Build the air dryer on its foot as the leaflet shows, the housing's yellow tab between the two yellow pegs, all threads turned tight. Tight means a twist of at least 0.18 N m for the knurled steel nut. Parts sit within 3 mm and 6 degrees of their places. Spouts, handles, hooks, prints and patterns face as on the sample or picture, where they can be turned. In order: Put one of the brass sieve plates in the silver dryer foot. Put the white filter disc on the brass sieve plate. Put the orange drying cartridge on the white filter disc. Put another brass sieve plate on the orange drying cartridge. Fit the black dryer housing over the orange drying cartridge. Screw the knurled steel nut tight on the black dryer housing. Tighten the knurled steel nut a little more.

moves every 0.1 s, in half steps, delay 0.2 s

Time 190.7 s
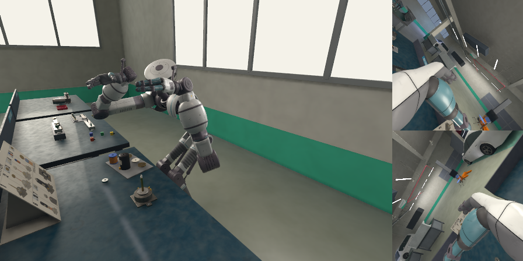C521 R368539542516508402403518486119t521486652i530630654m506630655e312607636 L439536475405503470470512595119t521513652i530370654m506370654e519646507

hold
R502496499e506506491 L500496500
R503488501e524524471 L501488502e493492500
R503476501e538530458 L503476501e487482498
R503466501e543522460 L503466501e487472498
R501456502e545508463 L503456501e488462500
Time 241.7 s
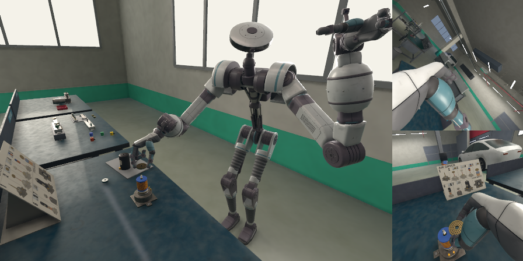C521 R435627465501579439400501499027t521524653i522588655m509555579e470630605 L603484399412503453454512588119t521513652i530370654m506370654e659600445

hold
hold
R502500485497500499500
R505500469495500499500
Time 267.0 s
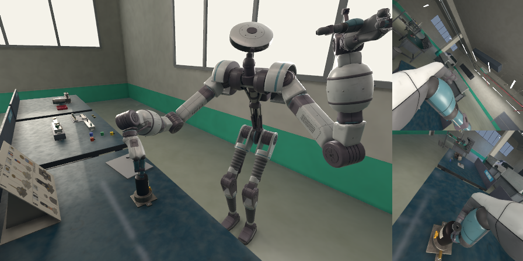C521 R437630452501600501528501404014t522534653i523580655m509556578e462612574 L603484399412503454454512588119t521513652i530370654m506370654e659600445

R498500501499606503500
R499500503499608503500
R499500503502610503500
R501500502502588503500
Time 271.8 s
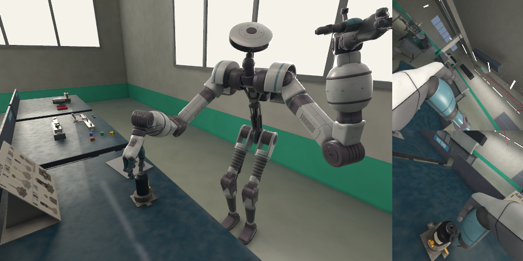C521 R434630450501600501463501407028t519524654i522589655m509554593e467619576 L602484399412503453454512588119t521514652i530370654m506370654e659600445

R466502568500488500500
R426502548499488498500t500500499
R435502497501488497500t500499500i500496500
R478502453502490499500i500492499
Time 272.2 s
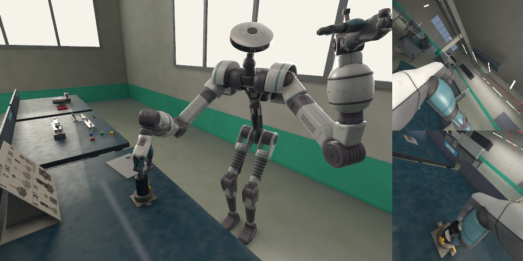C521 R440630455500600500471500404026t522527653i522593655m509554593e467622582 L603484399412503454454512588119t521514652i530370654m506370654e659600445

R538498439501488502500i500498500
R576500460501488502500
R564498512498488501500
R517500555498490501500t503508500
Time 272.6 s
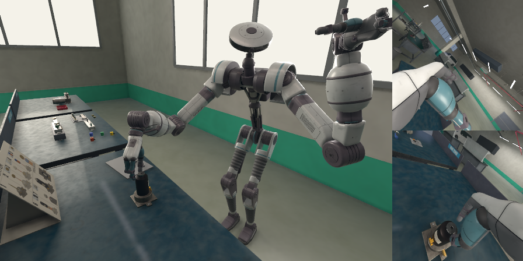C521 R435630450501600501480501402028t519523653i522589655m509554593e465617577 L602484399412503453454512588119t521514652i530370654m506370654e659600445

R453502561499490498500t500502500
R420502535501488497500
R437502485502488499500
R487504447500488500500i500492499
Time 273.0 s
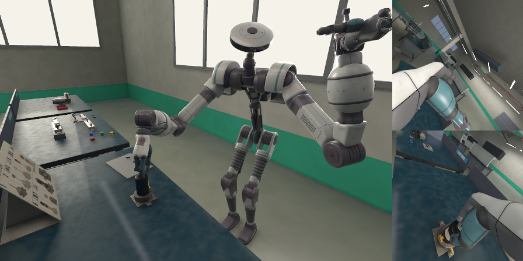C521 R440630456500600500488500401027t522527653i522594655m509554593e465619583 L603484400412503453454512588119t521514652i530370654m506370654e659600445

R548500447500488500500i500498500
R581496476500490500500
R559496523498490501500
R508498556498488501500t503507500
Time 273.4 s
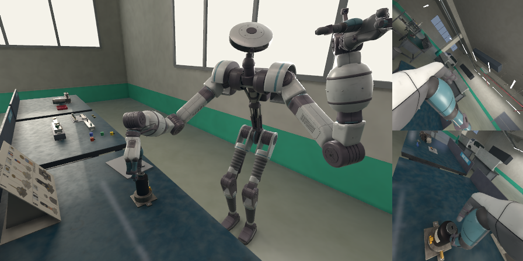C521 R435631449501600501497501400028t519524653i522589655m509554593e464615576 L602484399412503453454512588119t521514652i530370654m506370654e659600445

R447502551500488500500t501502500
R415502519501488497500
R440502475502488499500
R495502449502488499500i500493499
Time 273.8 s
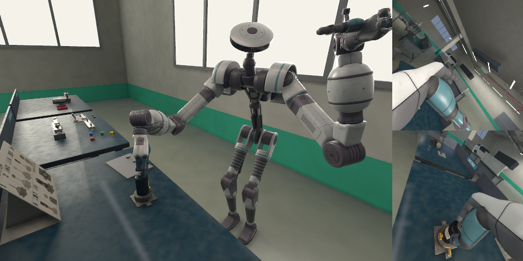C521 R439630456500600500506500400027t522527654i522593655m509554593e463617582 L603484400412503454454512588119t521514652i530370654m506370654e659600445

R557500458501488502500i500499500
R584496491499490503500
R553498533498490501500
R497498556499488498500t503506499
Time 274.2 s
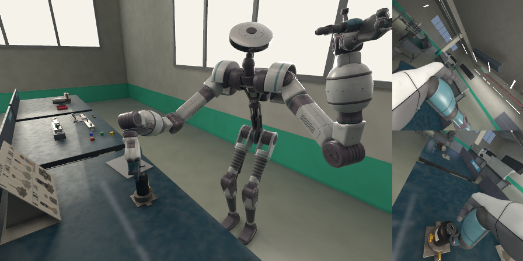C521 R436630449501600501515501401028t519524654i522589655m509554593e462612574 L602484399412503453454512588119t521514652i530370654m506370654e659600445

R438502540501488497500t501502500
R413504504501488497500
R446502465500490500500t499500500i499497499
R501502448501490502500i499493499
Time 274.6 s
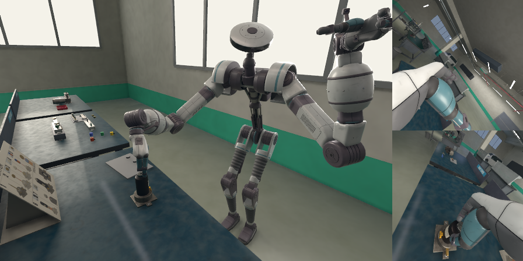C521 R438630456501600500524500403026t522527653i523592656m509554593e461614580 L603484400412503453454512588119t521514652i530370654m506370654e659600445

R563502469501488502500
R582496508501490502500i500499500
R548498544500490500500t504502500
R490496553499488498500t506506500
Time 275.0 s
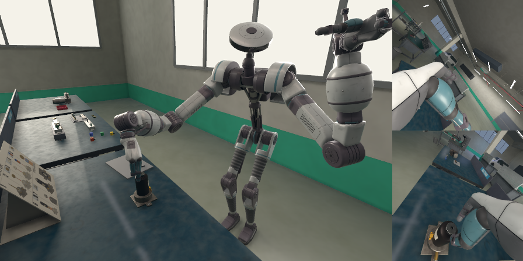C521 R436630449501600501533501405027t518525653i522589655m509554593e461609572 L602485399412503453454512588119t521514652i530370654m506370654e659600445

R432500527499488498500t502502500
R413504488499488498500t500501500
R452504456500490500500i499497499
R512502451503490501500i500493499
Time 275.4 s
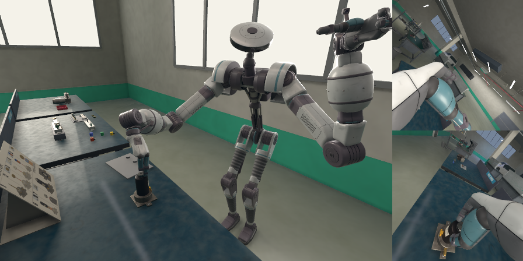C521 R438630457501600500541500409026t522527653i523592655m509554593e460611577 L603484400412502453454512588119t521514652i530370654m506370654e659600445

R567500480501488502500i500499500
R581494518499488503500
R542498538500490500500
R493498530499490498500t507507500
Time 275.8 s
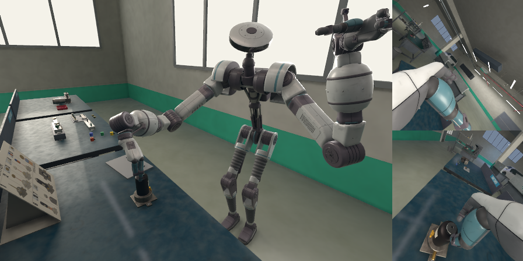C521 R437630449501600501549501413027t517524653i522589655m509554593e461606569 L602485399412503453454512588119t521514652i530370654m506370654e659600445

R463500509t502502500
R466504490
R481502488t499500500
hold
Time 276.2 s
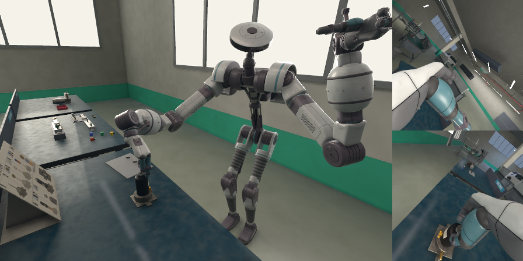C521 R440630454500600500555500416025t522527653i522590655m509554593e460608573 L603484400412503453454512588119t521514652i530370654m506370654e659600445

hold
hold
Rt500502500i500498500
Rt500505500i500495500
